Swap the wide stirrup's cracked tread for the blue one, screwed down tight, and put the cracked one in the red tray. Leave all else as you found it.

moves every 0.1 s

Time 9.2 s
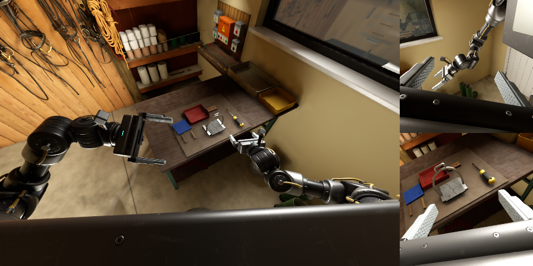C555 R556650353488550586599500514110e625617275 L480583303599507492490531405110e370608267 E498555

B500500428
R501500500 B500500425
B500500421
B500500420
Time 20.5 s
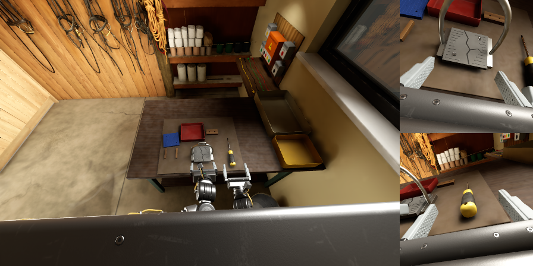C555 R551690329495506600600500505110e591641243 L506689329495557582600500505110e453642250 E498555

hold
hold
R500503504500500500460 L500504505
R499508508500500500460e490503501 L499509510
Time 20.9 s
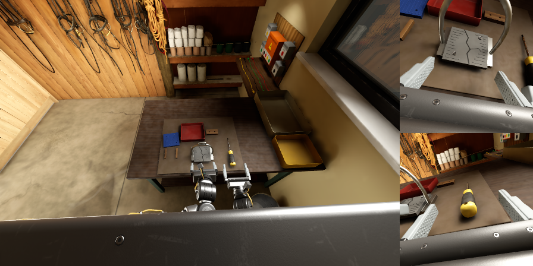C555 R551691330495506600600500505109e590641243 L506690330495557582600500506110e453641251 E498555

R498512512500500500460e484504501 L499513515
R497515514500500500462 L499514517
R499512514 L499511515
R499508512 L499508511
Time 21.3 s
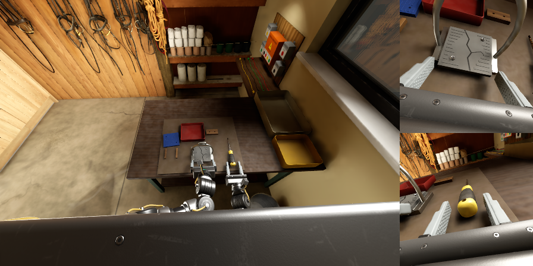C555 R551696335495505600600500505056e583643245 L506695336495557582600500506110e455641254 E498555

R499505511 L499505508
R500503511 L500503505e498499508
R500502509 L500501503
R499501506
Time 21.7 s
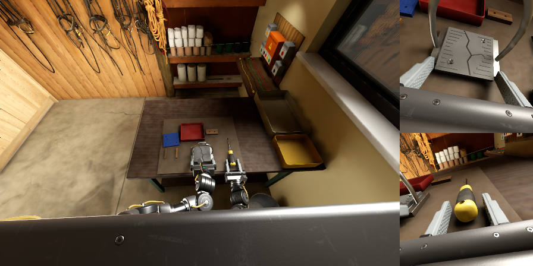C555 R551698340495505600600500505056e580643248 L506697339495557582600500506110e455640257 E498555

R499500503
hold
hold
R500500500500500500460 L500500499501500500460
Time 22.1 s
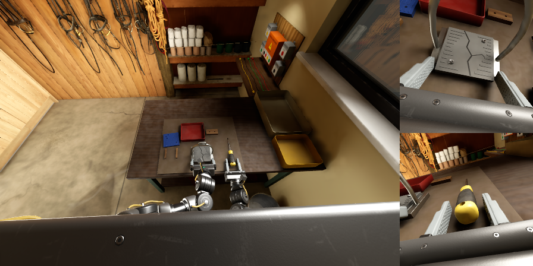C555 R551698341495505600600500505056e579643249 L506697339495557582600500506110e455640257 E498555

R500500500500500500460 L500500500501500500460
R500500500500500500460 L500500500500500500460
R500500500500500500460 L500500500500500500460
R500500500500500500467 L500500500500500500490
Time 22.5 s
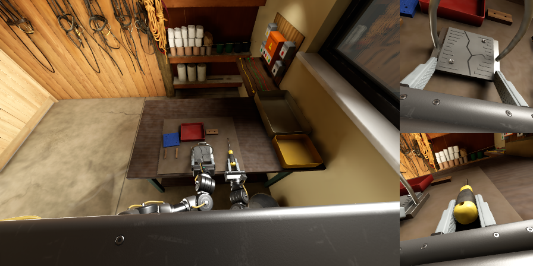C555 R551698341495505600600500505033e579643249 L506697339495557582600500506101e455640257 E498555

L500500500499500500490
L500500500500500500490
hold
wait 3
R500497500
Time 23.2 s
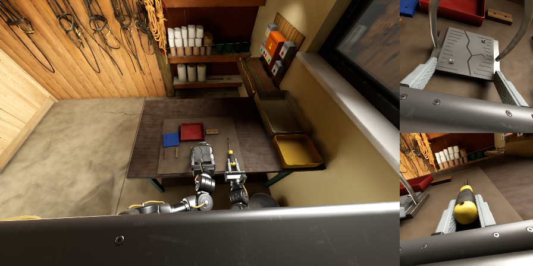C555 R551698341495505600600500505033e579643249 L506697339495557582600500506101e455640257 E498555

R500493500499500500500
R499485502498499502500
R497478504497497505500
R495471508493494508500
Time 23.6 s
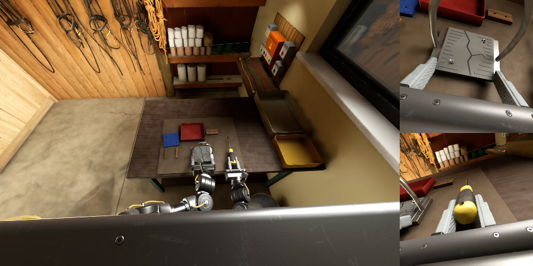C555 R550692342493509599600503507033e589641249 L506697339495557582600500506101e455640257 E498555

R492466511489491512500
R489463514485489515500
R488462515482489517500
R487461516481489518500
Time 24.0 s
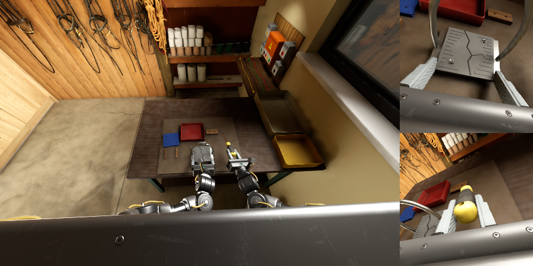C555 R546677347476527593595527517033e612632255 L506697339495557582600500506101e455640257 E498555

R486461516480490517500
R484460515478491517500
R481460512477493518500
R478459508476494519500
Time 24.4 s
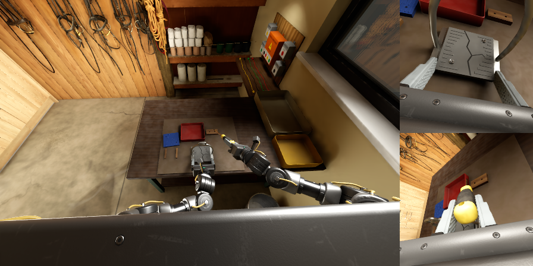C555 R539660353455546577582555515033e626618270 L506697339495557582600500506101e455640257 E498555

R475459505475495519500
R473459503473496517500
R472460502471498515500e496463555
R472462499469500513500
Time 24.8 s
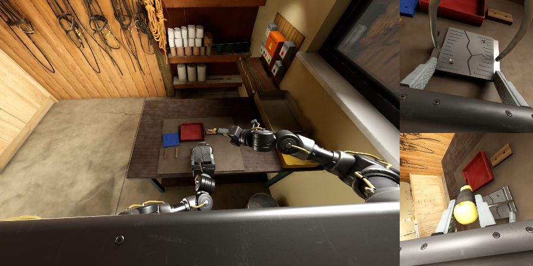C555 R528643354439558553565575493032e629603290 L506697339495557582600500506101e455640257 E498555

R472466496468502510500
R474473490467505505500
R475478484465509501500
R477483480465512497500
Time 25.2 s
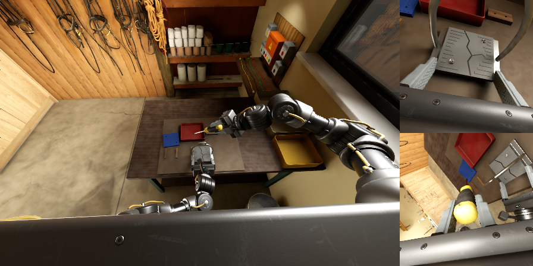C555 R517631349436572526557567453032e618591311 L506697339495557582600500506101e455640257 E498555

R477486478465514494500e460466543
R478493479468517491500e460459540
R479500482472519489500e460456535
R482510488477521486500e455458530
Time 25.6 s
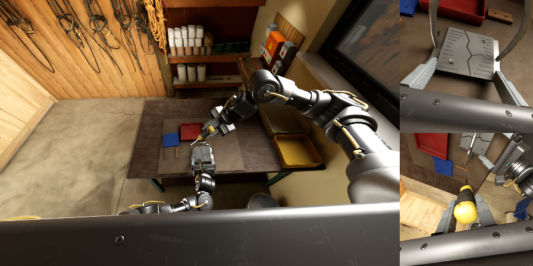C555 R508628340450586503546530417032e602575327 L506697339495557582600500506101e455640257 E498555

R485520494482523482500e448462526
R486528499488524480500e441468521
R487533502493524479500e434472516
R488533503496523479500e433482509
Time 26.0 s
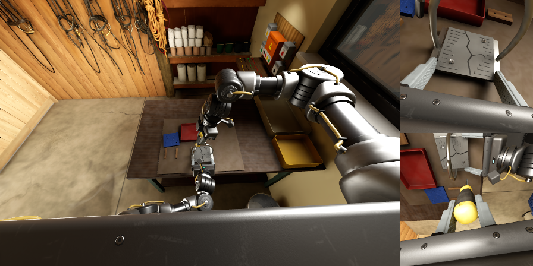C555 R502640339477597498518502402032e577560336 L506697339495557582600500506101e455640257 E498555

R490531502498521481500e435489503
R492526501500516486500e450499498
R495520501501511491500e465506497
R498513500500506495500
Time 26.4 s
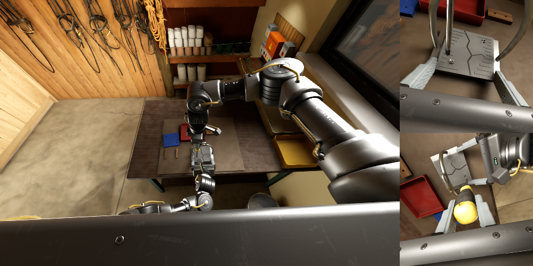C555 R499652340499600500493500400032e555559336 L506697339495557582600500506101e455640257 E498555

R500507500
hold
hold
R500500499
hold
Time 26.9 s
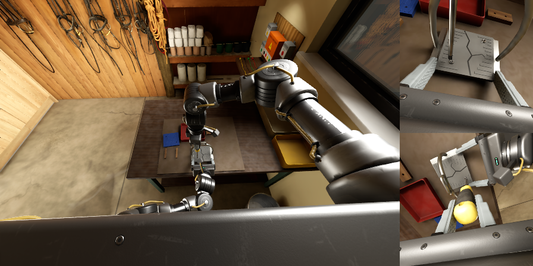C555 R498653340500600500492500400032e553560336 L506697339495557582600500506101e455640257 E498555

hold
hold
R501502502500514500500e499499500
R502504504500529500500e499499500
R502503503500534500500e500503500
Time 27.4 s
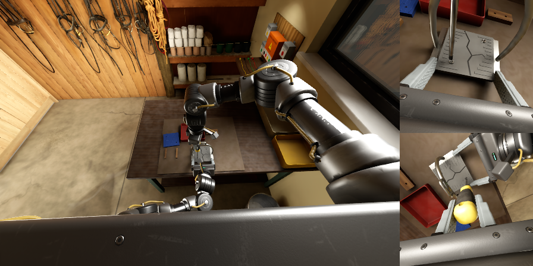C555 R499654341500600500471500404032e553560336 L506697339495557582600500506101e455640257 E498555

R501501501500534500500
R501500500500535500500e501499500
R501500500500534500500
R500500500500534500500
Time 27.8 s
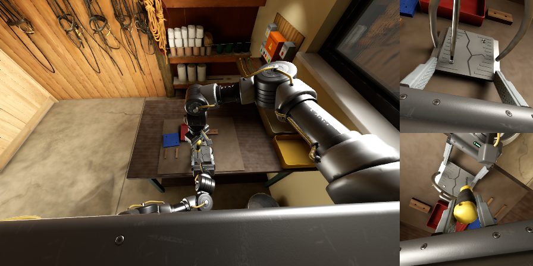C555 R499655341500600500427500431032e554562336 L506697339495557582600500506101e455640257 E498555

R500501500500532500500e501506500
R500502500500520500500
R500504499500507500500
R500504499
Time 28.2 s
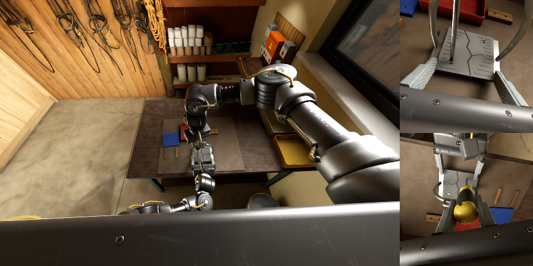C555 R499655341500600499410500457033e554563335 L506696339495557582600500506101e455640257 E498555

R500504500501496500500
R500505500500475500500
R500505501500453500500
R499505500500443500500e495488500
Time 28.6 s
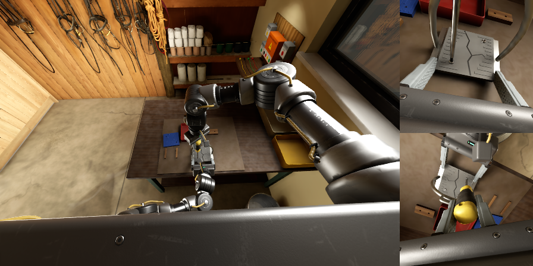C555 R499656341500600500430500428032e553561336 L506697339495557582600500506101e455640257 E498555

R499505500500440500500e494490500
R499505500501439500500
R500505500500439501500
R500504500500440500500
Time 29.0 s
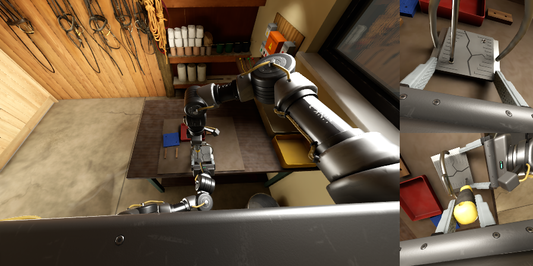C555 R499656341500600499511499401032e551556336 L506697339495557582600500506101e455640257 E498555

R500504499501440500500e491486499
R500504499501440500500e489485499
R500504500500439500500e488484498
R500504500500440500500e491490498
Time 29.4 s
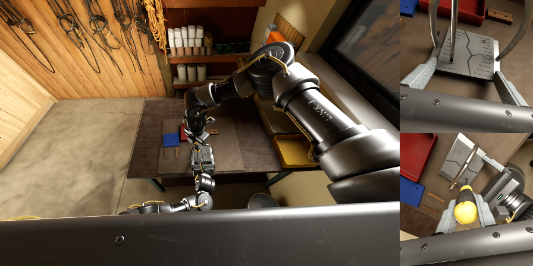C555 R499656341500600500584500446032e547549336 L506697339495557582600500506101e455640257 E498555

R500504500501440500500e495496499
R501504499501440500500e498499500
R501504500501440501500e502501501
R501504500500440501500e501502500
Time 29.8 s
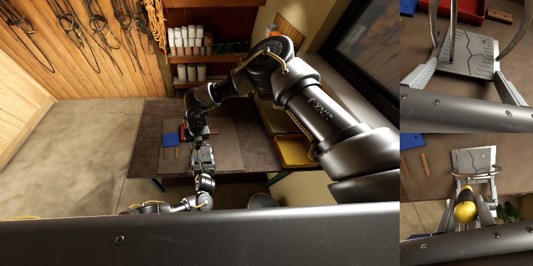C555 R499656340500600500595500531032e546547335 L506697339495557582600500506101e455640257 E498555

R500504501500440500500e499503500
R500504500501439500500e500504500
R501504500501439501500e503505500
R501504501500440501500e503502502
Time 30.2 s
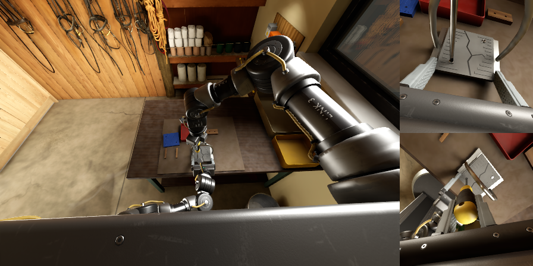C555 R499656340501600500536500593032e546547335 L506697339495557582600500506101e455640257 E498555

R501504501500440501500e501502500 L500500500500500500500
R500504501500440501500e501501501
R500504501500440500500e500503501
R500504501500440500500e501505501
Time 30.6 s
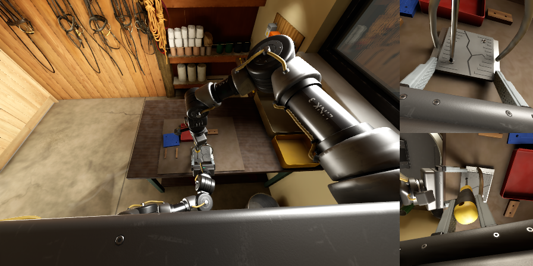C555 R499656341500600500451501587032e546547335 L506697339495557582600500506101e455640257 E498555

R500504501500444501500e499499500
R500504500500464501500e497498499
hold
R500504500
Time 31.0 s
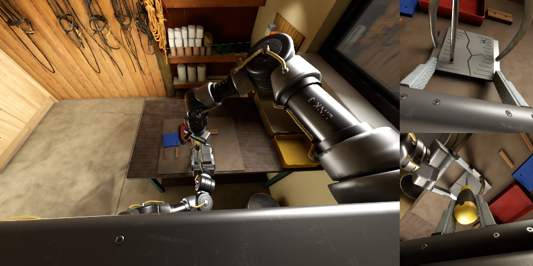C555 R499656341500600500413500550032e545546335 L506697339495557582600500506101e455640257 E498555

hold
R500503500
R500500500
R500496500500503500500
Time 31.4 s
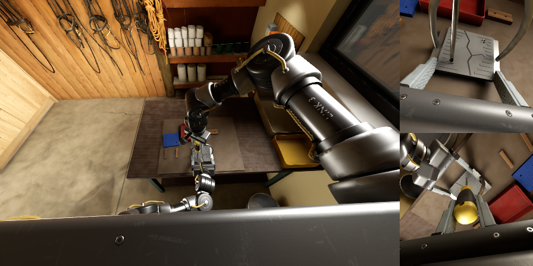C555 R500656340500600500413500550032e546546335 L506697339495557582600500506101e455640257 E498555

R500495500500524500500
R501497499500546500500
R501500499500556500500
R500500499500558500500
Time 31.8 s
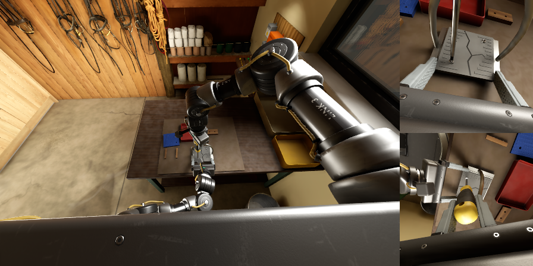C555 R500655340500600500453500588032e549549336 L506697339495557582600500506101e455640257 E498555

R499500499500558500500
R498500499500558500500
R499500499500558500500
R499500499500558500500
